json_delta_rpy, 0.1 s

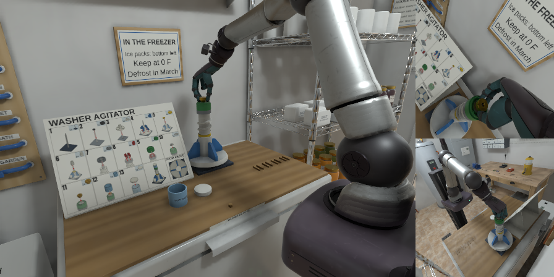R 653 -105 290, -2 0 -100, 98 19 -2, 19, tips 13 29 124, 24 65 125, 6 62 125, -10 40 62, -21 40 56. Base. Camera -32 487 432, 71 -63 -33, -67 -74 -4

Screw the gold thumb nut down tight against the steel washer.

{"arm": {"rotation": {"roll": -0.2, "pitch": -0.1, "yaw": -9.8}, "grip": 0.05, "ring": {"ring_x": 0.0, "ring_y": 0.0, "ring_z": -1.3}}}
